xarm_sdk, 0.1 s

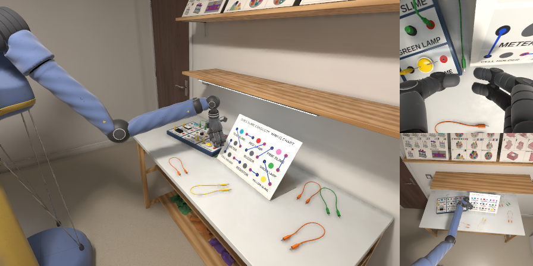R 540 -974 95, 6 -9 -99, -76 -65 1, 22, tips 0 -23 159, 15 21 160, -15 21 160. Base. Camera -560 -1192 691, 87 25 -42, 28 -96 1
arm.set_servo_cartesian([539.6, -973.6, 95.0, 179.4, -6.4, -49.6])
arm.set_gripper_position(120)
arm.move_thumb(0.0, -22.8, 159.0)
arm.move_index(15.2, 21.5, 160.4)
arm.move_middle(-15.2, 21.1, 160.4)
base.move(0.0, 0.0, 0.0)

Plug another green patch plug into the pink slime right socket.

arm.set_servo_cartesian([521.5, -982.7, 70.2, 179.6, -1.1, -48.1])
arm.set_gripper_position(122)
arm.move_thumb(0.0, -22.7, 159.0)
arm.move_index(15.2, 21.8, 160.7)
arm.move_middle(-15.2, 21.2, 160.4)
